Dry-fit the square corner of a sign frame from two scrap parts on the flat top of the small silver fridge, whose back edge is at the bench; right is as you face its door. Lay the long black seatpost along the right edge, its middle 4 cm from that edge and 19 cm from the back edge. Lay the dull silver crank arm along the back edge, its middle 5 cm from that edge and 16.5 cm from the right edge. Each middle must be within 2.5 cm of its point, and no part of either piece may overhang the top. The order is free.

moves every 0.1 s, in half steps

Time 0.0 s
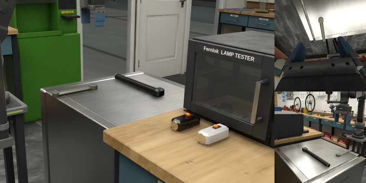C518 R456544604500600500562500422094

R500500500500500500470
R498504499
R497512498
R491530492
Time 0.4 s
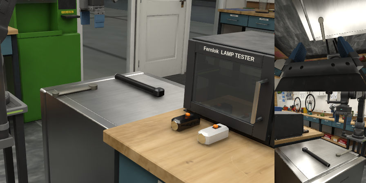C518 R455546603500600500562500422092

R483552486
R477576480
R472592477
R467602474
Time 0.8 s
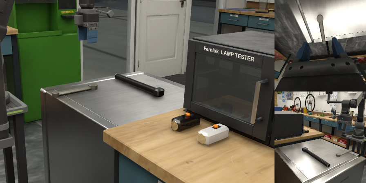C518 R450562599500600500562500422064

R467606471
R468606472
R470604473500498500500
R470592476
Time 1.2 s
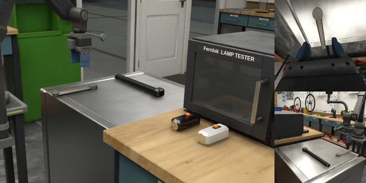C518 R443585593500600500563500422064

R475578479
R484556485
R489532491
R495512497
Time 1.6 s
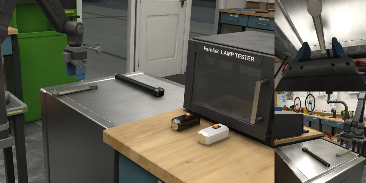C518 R440595590500600500563500422064

hold
R500500500
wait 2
R502506501
R503516502
R505534503
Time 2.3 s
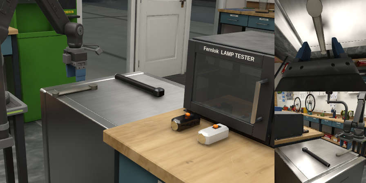C518 R440597590500600500563500422064

R505550503
R503552502
R502546501
R500532500
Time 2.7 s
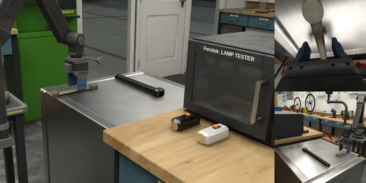C518 R441607591500600500563500422064

R500518500
hold
R500502500
hold
hold
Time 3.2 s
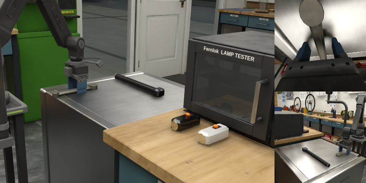C518 R441609591500600500563500422064

R500500500500502500460
R500500500500502500460
R500500500500500500460
hold
